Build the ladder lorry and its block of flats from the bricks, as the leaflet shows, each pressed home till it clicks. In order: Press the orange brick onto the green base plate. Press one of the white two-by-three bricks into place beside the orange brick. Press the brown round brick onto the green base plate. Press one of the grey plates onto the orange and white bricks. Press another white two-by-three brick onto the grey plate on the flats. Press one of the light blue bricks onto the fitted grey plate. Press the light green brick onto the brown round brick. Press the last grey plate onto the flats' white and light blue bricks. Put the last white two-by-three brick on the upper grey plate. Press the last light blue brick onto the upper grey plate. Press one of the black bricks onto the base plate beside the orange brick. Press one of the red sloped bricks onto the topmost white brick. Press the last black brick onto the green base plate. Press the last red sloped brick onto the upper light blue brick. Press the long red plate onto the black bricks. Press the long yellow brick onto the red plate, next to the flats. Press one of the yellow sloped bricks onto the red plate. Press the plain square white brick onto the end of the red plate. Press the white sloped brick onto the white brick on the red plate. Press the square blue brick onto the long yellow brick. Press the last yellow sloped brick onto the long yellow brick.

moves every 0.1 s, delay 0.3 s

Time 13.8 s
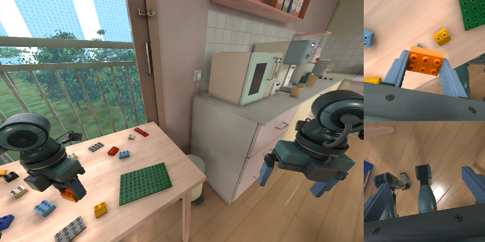C528 R569575298500600501597500477110e628531252 L425588300500600500596500471046e369543249 E514529

L532507544500534499500
L530513544501532499500e523503548
L524523537501526500500e521504536
L517530529501519500500e515506524
L510531517501512500500
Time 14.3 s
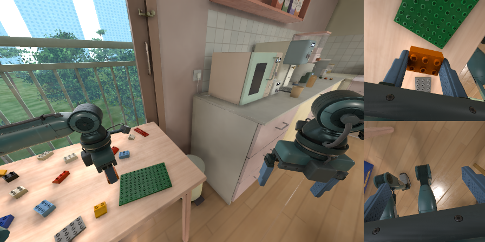C528 R569575298500600501597500477110e628531252 L443590318500600499560499420046e377543279 E514529

L504526508501506500500
L501519503
L500513501
L500508501
L499505500500500500500
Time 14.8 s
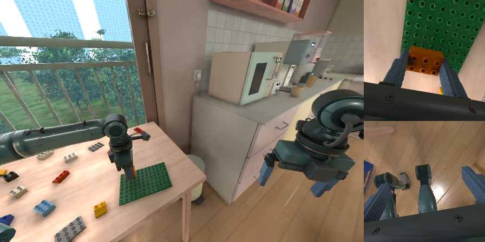C528 R569574298500600501597500477110e628531252 L450603329500600500537500407046e385546292 E514529

L499503500
L500502500
hold
L500501500
hold
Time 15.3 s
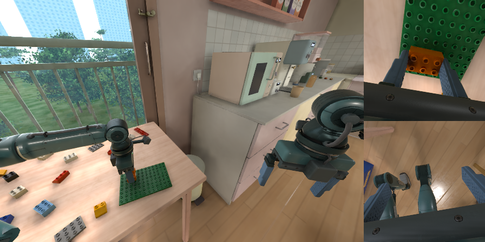C528 R569574298500600501597500477110e628531252 L449606329500600500537500407046e385548292 E514529

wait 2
L499502500
L499504501499500500500
L499505501
L499505501499499500500
L499504500
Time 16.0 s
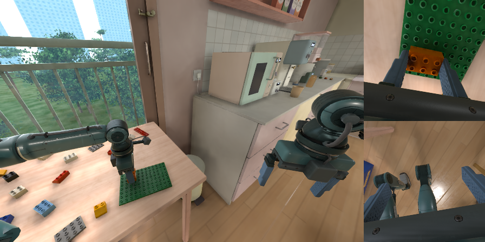C528 R569574298500600501597500477110e628531252 L449607329500600500537500407046e385548292 E514529

L500503500
L500503500
L500504500
L500507500
L500510499
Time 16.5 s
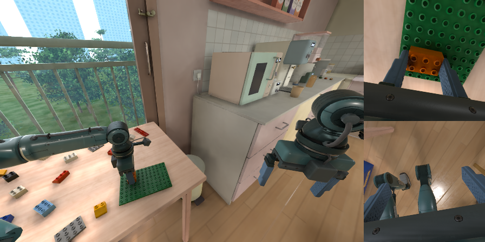C528 R569574298500600501597500477110e628531252 L449609330500600499538499408046e385549292 E514529

L500513499
L500514499
L500515499
hold
hold
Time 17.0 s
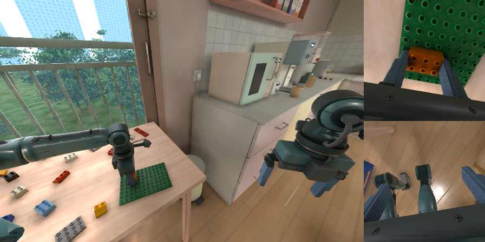C528 R569574298500600501597500477110e628531253 L449611330500600499538499408046e385549293 E514529

L500508499500500500500
L500502499500500500510
L500501499500500500508
L500500500
hold
hold
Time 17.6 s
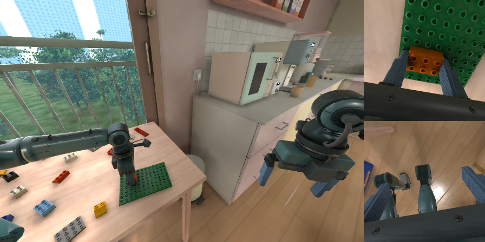C529 R569574298500600501597500477110e628531252 L449611330500600499538499408046e385549292 E514529

hold
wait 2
L500492500
L498483500
L486480504499502502500
L472483508498504504508
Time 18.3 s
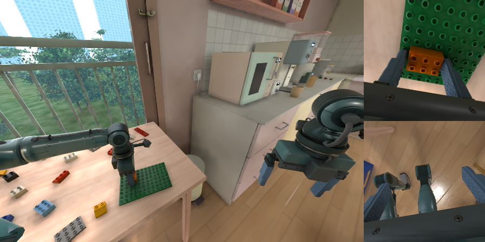C528 R569574298500600501597500477110e628531252 L449611330500600499538499408054e385549292 E514529

L458488512498505506500
L449492514498506508500
L446495515498506509500
L445496515498506509500
L445497515498506509500
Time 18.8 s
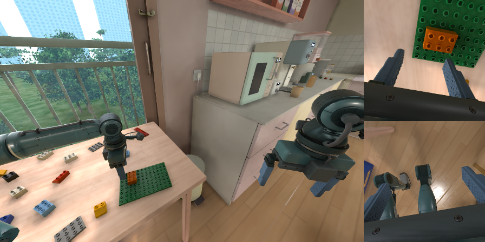C528 R569574298500600501597500477110e628531252 L436602333494600497533499406062e381546287 E514529

L445497515498507509500
L445498515498507509500e495496492
L445497515499507509500e495495494
L445497515499507509500
L446498515499507509500
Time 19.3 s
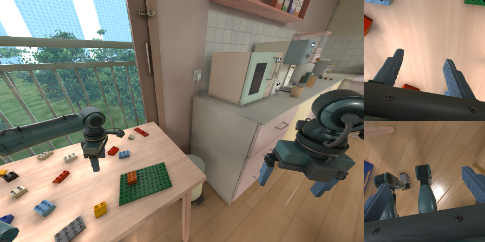C528 R569574298500600501597500477110e628531252 L408600340479598494522499402062e378545281 E514529

L446498515499507509500
L446498515500507509500
L446498515500506509500
L446499515500506509500
L447500516501507509500
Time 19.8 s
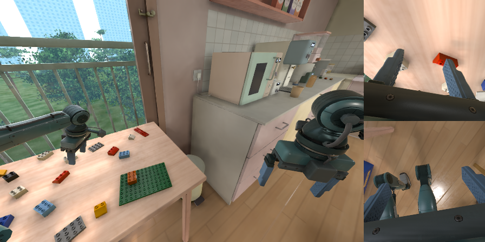C528 R569574298500600501597500477110e628531252 L379599348464593496510499400062e377545279 E514529

L446500516501508509500
L446500516501507509500
L448501516501507509500
L452503515501507509500
L458504513501506507500
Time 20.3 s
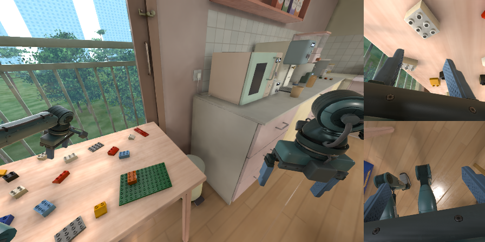C528 R569574298500600501597500477110e628531252 L353599354451587500499500400062e378545280 E514529

L469505510501504505500e506500510
L479506508501503504500
L488505506
L494505503501501501500
L499503501
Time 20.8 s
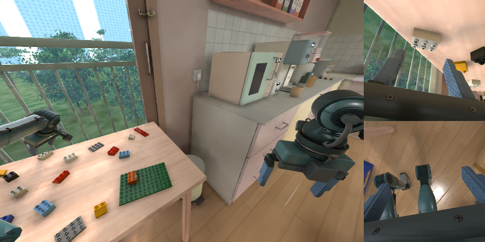C528 R569574298500600501597500477110e628531252 L329601360440580506489499401062e381547286 E514529

hold
hold
hold
L499504499
L499509498500499500500
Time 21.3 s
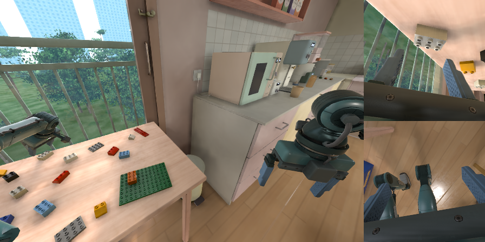C528 R569574298500600501597500477110e628531252 L326602361439579508488500401062e382547287 E514529

L499514498
L500517499
L500515500
L500512500
L500508500
L500505499
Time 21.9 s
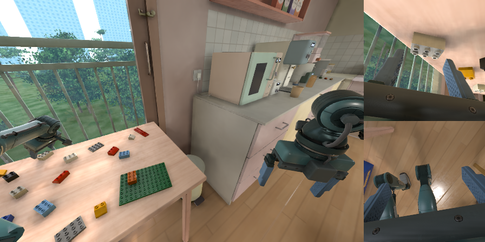C528 R569574298500600501597500477110e628531252 L326607361439579507489500401062e382549288 E514529

L500502500
hold
hold
L500500500500500500460
L500500500500500500460
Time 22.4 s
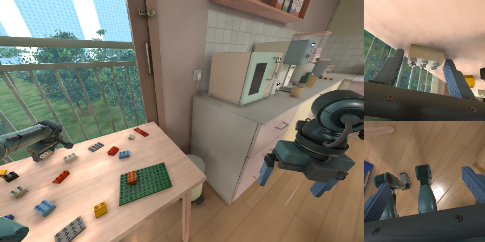C528 R569574298500600501597500477110e628531252 L326611361439579507489500401062e383550288 E514529

L500500500500500500460
L500500500500500500460
L500500500500500500490
L500500500500500500490
L500500500500500500490
